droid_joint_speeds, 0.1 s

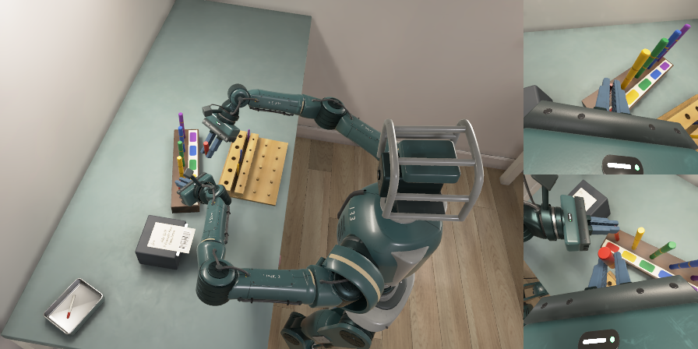R joints 97 5 -81 45 -66 71 -43, 616 68 207, 10 64 -77, 99 -14 1, 14. L joints 103 42 -114 101 32 -46 -95, 646 170 127, 86 -12 -50, -14 -99 0, 6. Torso joints 444. Base. Camera 42 701 1219, 30 -53 -80, -81 -58 7

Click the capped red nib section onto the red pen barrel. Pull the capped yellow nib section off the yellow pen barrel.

[0.00, 0.00, 0.00, -0.01, 0.00, 0.00, -0.01, 1.00, -0.02, -0.01, 0.00, -0.01, -0.02, 0.00, 0.01, 0.94, 0.000, 0.000, 0.000, 0.00]
